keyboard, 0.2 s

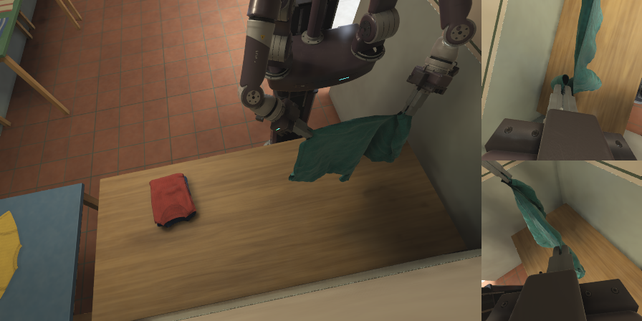R 157 697 427, 77 60 -21, -28 1 -96, 3. L 474 687 487, -28 82 -50, -25 44 86, 5. Base. Camera 2073, -7 90 44, 100 7 0

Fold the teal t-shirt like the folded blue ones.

R> s1 x3 L> s1 x1 B 1 0 0.0
